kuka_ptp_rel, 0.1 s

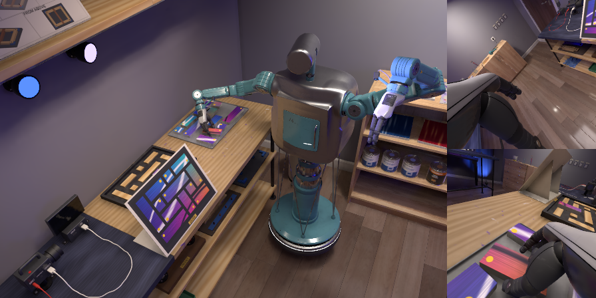R joints -33 46 56 79 102 -95 -56, 191 -554 28, -17 42 -89, 93 37 0, 37, tips 15 11 124, 15 83 126, 6 43 74. L joints 18 123 26 93 119 -85 16, 386 416 510, 0 0 -100, -100 0 0, 96, tips 15 12 123, 21 -106 124, 4 -106 125. Torso joints 313. Base. Camera 1445 651 1271, -58 -52 -63, -61 79 -9

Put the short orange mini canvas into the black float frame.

R: PTP_REL {A1 0.09, A2 -0.02, A3 -0.13, A4 -0.12, A5 -0.06, A6 0.06, A7 -0.12}
R: GRIP(34.2)
